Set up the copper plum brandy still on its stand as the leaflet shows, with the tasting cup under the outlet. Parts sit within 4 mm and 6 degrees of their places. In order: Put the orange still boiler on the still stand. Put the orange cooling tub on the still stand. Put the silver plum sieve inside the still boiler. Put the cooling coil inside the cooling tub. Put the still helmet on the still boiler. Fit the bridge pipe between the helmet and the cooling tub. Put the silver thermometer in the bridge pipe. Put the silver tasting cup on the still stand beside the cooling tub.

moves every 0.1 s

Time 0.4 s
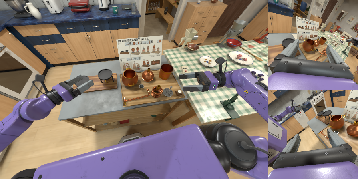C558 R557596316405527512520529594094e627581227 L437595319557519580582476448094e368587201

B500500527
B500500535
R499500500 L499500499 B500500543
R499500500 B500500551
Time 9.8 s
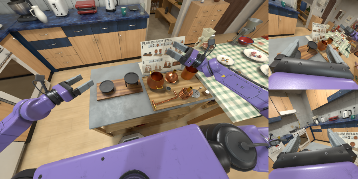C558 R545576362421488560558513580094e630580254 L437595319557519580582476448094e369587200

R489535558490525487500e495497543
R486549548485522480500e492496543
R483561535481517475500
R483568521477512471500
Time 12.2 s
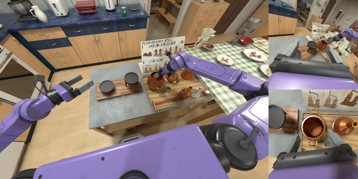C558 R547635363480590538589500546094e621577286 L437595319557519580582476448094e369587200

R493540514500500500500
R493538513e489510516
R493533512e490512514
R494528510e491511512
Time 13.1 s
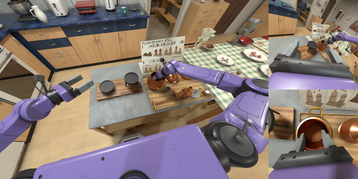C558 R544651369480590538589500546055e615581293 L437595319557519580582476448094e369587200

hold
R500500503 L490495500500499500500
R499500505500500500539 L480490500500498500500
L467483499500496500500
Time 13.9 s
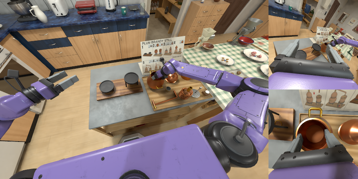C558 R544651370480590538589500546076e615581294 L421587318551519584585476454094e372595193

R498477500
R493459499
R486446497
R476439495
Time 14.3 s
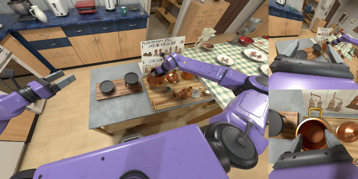C558 R541638370481591537589500546076e614579294 L420586318551519584585476454094e373596193

R467439493
R456445491
R448452490
R441461489501499501500
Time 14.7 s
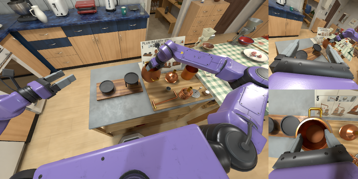C558 R529623367481591537589500546077e609573300 L420586318551519584585476454094e373596193

R437469488
R434477488e460491531
R432483488
R431489489
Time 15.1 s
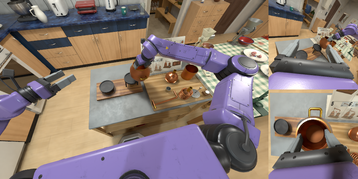C558 R505615363480591537589500546077e596569310 L420586318551519584585476454094e373596193

R431493489
R431497489
R431500489 L500499499
R431503490
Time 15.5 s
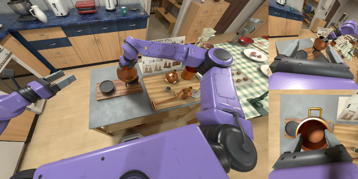C558 R482615360480591538589500546077e577567319 L420586318551519584585476454094e373596193

R432506490
R432509491
R433511491
R434514492
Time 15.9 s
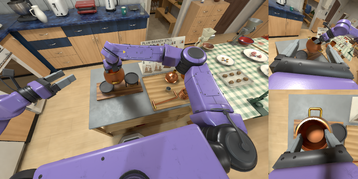C558 R461618357480591537589501546077e555568321 L420586318551519584585476454094e373596193

R437517493
R447520494
R459521496
R476521497
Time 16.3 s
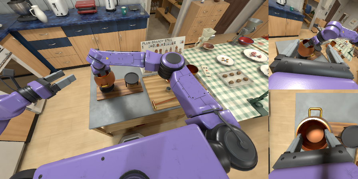C558 R441626355480591537589501546077e536572318 L420586318551519584585476454094e373596193

R489519498
R497512499
hold
R501499500
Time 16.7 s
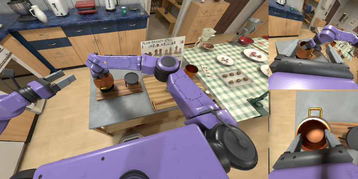C558 R439631355480590538589501546077e532575317 L420586318551519584585476454094e373596193

hold
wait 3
L502499498
hold
hold
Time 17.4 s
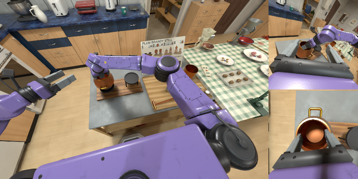C558 R439631355480590538589501546077e532575317 L420586318551519584585476454094e373596193

R501497499 L501499499
hold
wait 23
R502499497
R503502496501500501500
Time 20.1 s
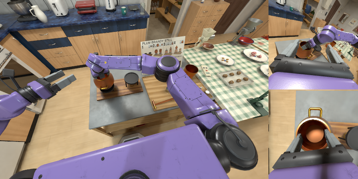C558 R439631355480590538589501546077e533575317 L420586318551519584585476454094e373596193

R503507496
R502511497
R501513498501500500500
R501512499
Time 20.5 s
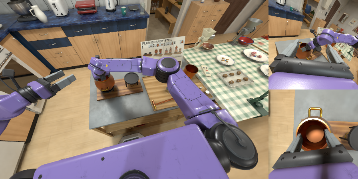C558 R440635354479590538589501546077e533577318 L420586318551519584585476454094e373596193

R500508499
hold
hold
hold
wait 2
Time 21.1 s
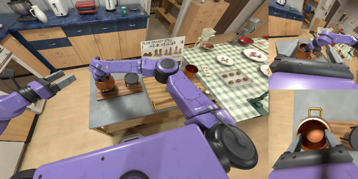C558 R440637355479590539589500546077e533578318 L420586318551519584585476454094e373596193

R501500499500500500490
R501500499500500500490
R501500499500500500491
hold
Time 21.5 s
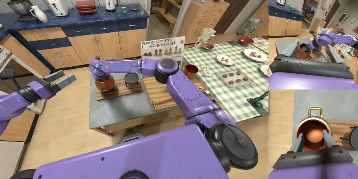C558 R440637355479590539589500547064e533578318 L420586318551519584585476454094e373596193

hold
hold
R500489500
R502478500
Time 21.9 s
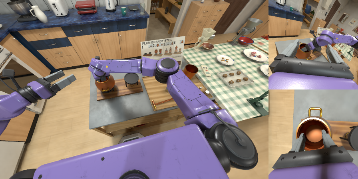C558 R440636354479590539589500546058e533578318 L420586318551519584585476454094e373596193

R509471501e512487503
R521473503e522489506 Le500500500
R539480507500501500500
R554486510500502500500
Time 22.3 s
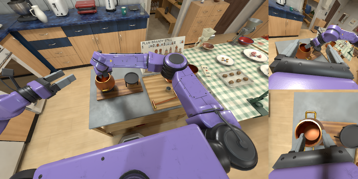C558 R448627356479590539589500546058e540574320 L420586318551519584585476454094e373596193

R565493512500503500500
R570496512500505500500
R572500512499506500500
R573501512499507500500
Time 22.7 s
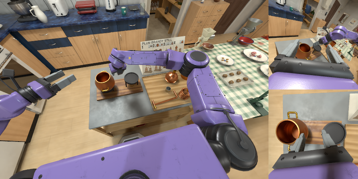C558 R470626360481589540591501541058e561572322 L420586318551519584585476454094e373596193

R573503512499508499500
R573503512500510499500
R573504512500512499500
R574505513499513500500
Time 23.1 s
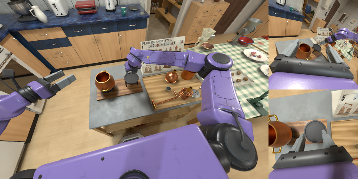C558 R495627364486589542595501531058e581572318 L420586318551519584585476454094e373596193

R574505513499515500500
R574506513499517500503e546507476
R574506513500519499500
R574506513500521499500
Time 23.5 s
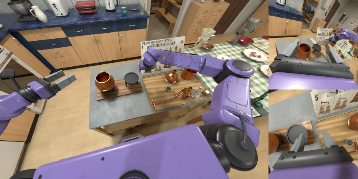C558 R519629369494590544599501512061e597574310 L420586318551519584585476454094e373596193

R575505513500523499500
R574504512500524499500
R574504512499525499500
R574503512499525500500
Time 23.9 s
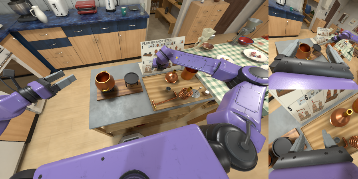C558 R544630374506590544599501484061e608574302 L420586318551519584585476454094e373596193

R574503512500524500500
R574503511500523500500
R574502511500521499500
R574502512500519499500
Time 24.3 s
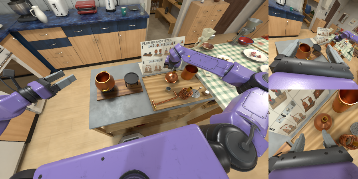C558 R569631378517590540591501459061e615575294 L420586318551519584585476454094e373596193

R573502512500516499500
R573503512500514499500
R572503512500512500500
R572504512500511500500
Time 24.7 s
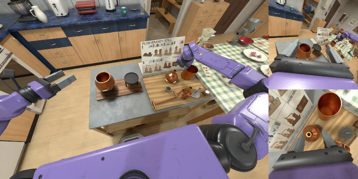C558 R593632382523590537583501445061e619575289 L420586318551519584585476454094e373596193

R571506513500509500500
R569508513500507499500
R561511513e502505498
R549514512e500506502
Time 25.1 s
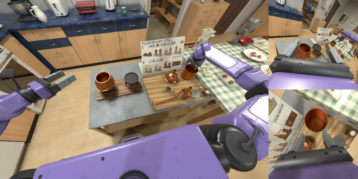C558 R613634386526590534579500439061e620576287 L420586318551519584585476454094e373596193

R534517511e497506505
R520517510e495504506
R509513506e496503505
R503507503501500500500
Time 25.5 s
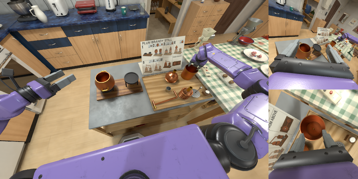C558 R622639390527590534579500439061e619577288 L420585318551519584585476454094e373595193

hold
hold
hold
hold
R503508505
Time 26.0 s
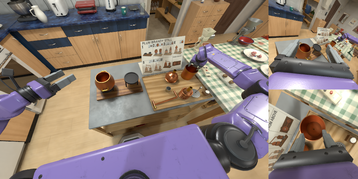C558 R622640390527590535579501439061e619578288 L420585318551519584585476454094e373595193

R505517510
R508527514
R509531514
R509530513
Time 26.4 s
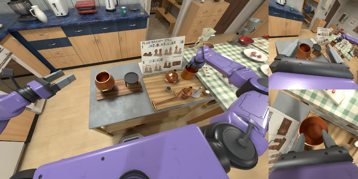C558 R625647394527590535579500439061e616579293 L420585318551519584585476454094e373595193

R508526510
R505517507
R503508503500500499500
hold
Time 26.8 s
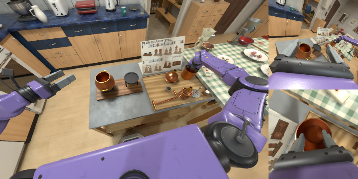C558 R627654396527590535579500439061e613582297 L420585318551519584585476454094e373595193

hold
hold
R500499500500500500533
R500498500
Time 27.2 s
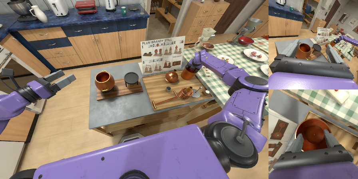C558 R627654396527590535579500439072e612582297 L420585318551519584585476454094e373595193

hold
R500497500
R498489500
R495478499
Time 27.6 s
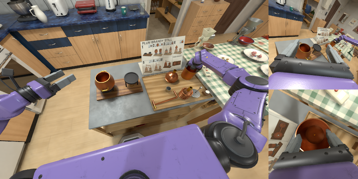C558 R626653396527590534579500439085e612581296 L420585318551519584585476454094e372595193

R486464498500499500500
R478453496500498500500
R468446495501496500500
R463444494501494500500
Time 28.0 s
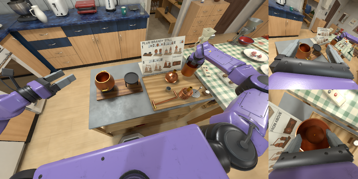C558 R619638395526590535581500441085e615577294 L420585318551519584585476454094e373595193

R459444495500492500500
R456446495500489500500
R451448495500486500500
R447452494500483500500e500493500
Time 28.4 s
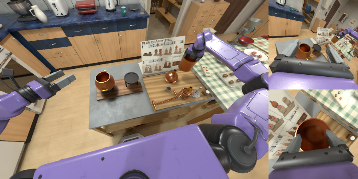C558 R604620393522590538588500452085e616573292 L420585318551519584585476454094e373595193

R443459494500481500500
R439467493500478501500
R435476492501477500500
R432483490501477500500
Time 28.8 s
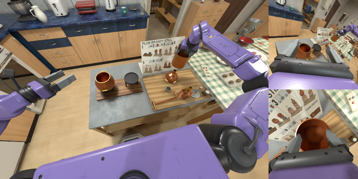C558 R587611391513590542596500471085e615571293 L420586318551519584585476454094e373596193

R430490488500479500500
R430496487500481500500
R430500485500483500500
R431502484500485500500
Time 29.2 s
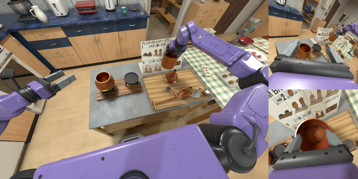C558 R561609386502590544600499496086e612569296 L420586318551519584585476454094e373596193

R432503483500488501500
R432504483500489501500
R432505483500491500500e477499522
R432505483500492500500
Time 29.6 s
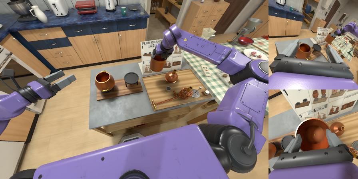C558 R538611381497590544600500509086e606568303 L420586318551519584585476454094e373596193

R433505482500494500500
R433505482500494500500
R433506481500495500500
R434507481500496500500
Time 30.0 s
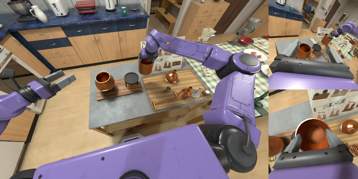C558 R516613375494590544599500515086e595567311 L420586318551519584585476454094e373595193

R436507482500497500500
R440508483
R450510485500498501500
R461512488
